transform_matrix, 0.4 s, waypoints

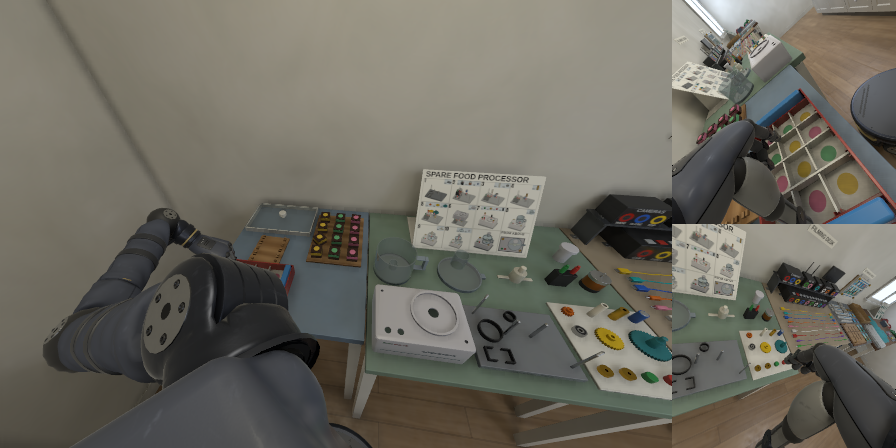R 542 -155 352, 0 0 -100, 100 0 0, 96, tips 15 -12 123, 21 106 124, 4 106 125, -13 107 122, -28 104 102. L 68 613 83, 6 -6 -100, -71 69 -9, 71, tips 15 11 123, 16 -106 124, 6 -44 76, -10 -40 66, -22 -39 60. Base. Head 54 41. Camera 99 68 660, 44 61 -66, 81 -59 0
right matrix: 0.000 1.000 0.000 0.542 1.000 0.000 0.000 -0.155 0.000 0.000 -1.000 0.352; gripper: 0.096; thumb: 0.015 -0.012 0.123; index: 0.021 0.106 0.124; middle: 0.004 0.106 0.125; ring: -0.013 0.107 0.122; little: -0.028 0.104 0.102
left matrix: -0.697 -0.715 0.063 0.068 -0.717 0.694 -0.059 0.613 -0.001 -0.086 -0.996 0.083; gripper: 0.071; thumb: 0.015 0.011 0.123; index: 0.016 -0.106 0.124; middle: 0.006 -0.044 0.076; ring: -0.010 -0.040 0.066; little: -0.022 -0.039 0.060
base: 0.000 0.000 0.000
head: 0.946 0.722

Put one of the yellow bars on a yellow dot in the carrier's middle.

left matrix: -0.678 -0.732 0.064 0.077 -0.735 0.675 -0.057 0.613 -0.001 -0.086 -0.996 0.083; gripper: 0.052; thumb: 0.015 -0.005 0.125; index: 0.015 -0.095 0.126; middle: 0.006 -0.044 0.074; little: -0.021 -0.039 0.059
head: 0.945 0.722
